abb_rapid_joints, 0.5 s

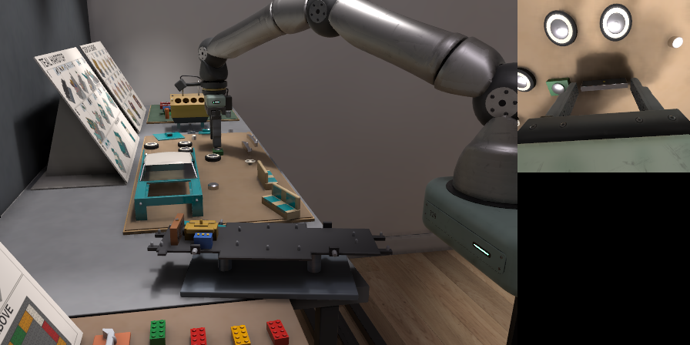R joints 51 63 -1 48 1 69 -52, 480 -550 32, 0 0 -100, 0 -100 0, 80. Torso joints 457. Base. Camera 581 687 323, -17 -94 -30, -98 17 0
MoveAbsJ [51.0,62.6,-0.8,48.3,0.7,69.1,-51.7], vmax, fine, tool0;
g_MoveTo 80.4;
Set_torso [457.3];
Set_base [0.0,0.0,0.0];

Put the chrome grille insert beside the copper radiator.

MoveAbsJ [51.1,63.0,-0.8,48.7,0.7,68.2,-51.7], vmax, fine, tool0;
